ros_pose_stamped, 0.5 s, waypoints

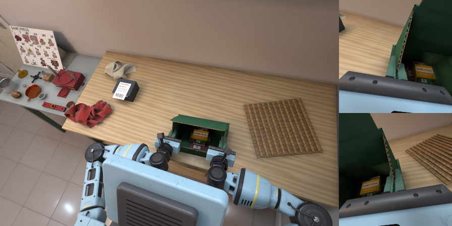R 590 -131 138, 91 0 -41, 0 -100 -2, 2. L 590 102 125, 91 0 -41, 0 -100 -1, 2. Base. Camera 250 -121 1034, 41 27 -87, 29 -94 -15
right_pose: {position: {x: 0.5902, y: -0.1309, z: 0.1380}, orientation: {x: -0.840, y: 0.007, z: -0.543, w: 0.007}}
right_gripper: {position: 0.0023}
left_pose: {position: {x: 0.5895, y: 0.1023, z: 0.1255}, orientation: {x: -0.840, y: 0.003, z: -0.543, w: 0.003}}
left_gripper: {position: 0.0025}
base: {forward: 0.0000, left: 0.0000, turn_left: 0.000}

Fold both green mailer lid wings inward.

right_pose: {position: {x: 0.5888, y: -0.1299, z: 0.1382}, orientation: {x: -0.841, y: 0.001, z: -0.540, w: 0.005}}
right_gripper: {position: 0.0283}
left_pose: {position: {x: 0.5887, y: 0.1006, z: 0.1228}, orientation: {x: -0.844, y: 0.006, z: -0.537, w: -0.005}}
left_gripper: {position: 0.0000}
base: {forward: 0.0002, left: 0.0001, turn_left: 0.000}
